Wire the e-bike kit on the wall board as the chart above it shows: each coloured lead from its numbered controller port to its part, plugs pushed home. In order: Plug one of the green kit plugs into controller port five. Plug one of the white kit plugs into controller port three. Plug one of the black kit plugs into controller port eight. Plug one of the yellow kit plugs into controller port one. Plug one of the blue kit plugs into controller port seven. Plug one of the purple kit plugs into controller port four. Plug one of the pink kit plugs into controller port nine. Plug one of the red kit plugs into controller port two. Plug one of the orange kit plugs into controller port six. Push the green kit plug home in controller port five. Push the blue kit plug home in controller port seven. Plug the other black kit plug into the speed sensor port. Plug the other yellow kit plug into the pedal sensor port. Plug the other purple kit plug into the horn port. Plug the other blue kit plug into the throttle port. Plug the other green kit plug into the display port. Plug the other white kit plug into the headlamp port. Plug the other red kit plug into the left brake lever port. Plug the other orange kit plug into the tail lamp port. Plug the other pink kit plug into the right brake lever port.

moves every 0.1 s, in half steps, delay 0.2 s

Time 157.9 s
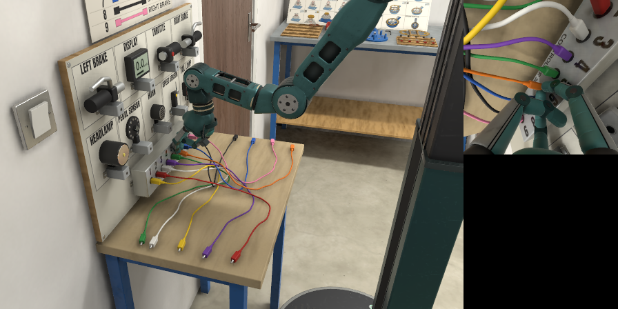C530 R463647524448584514419446522015t500528604i509505651m492505650e540594496

Ri506504499m494504499
Ri507504500m493504499
Ri503502501m492505501
Rt500500501i502501502m490506502
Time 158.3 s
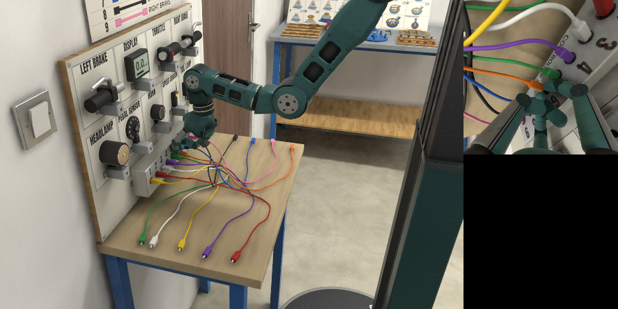C530 R463648524449585514418447522024t500529603i515509649m488507648e540594496

Ri500500502m488507504
Rt500500502i498499501m490506505
Ri497498500m494503504
Rt500501502i496498500m498501503
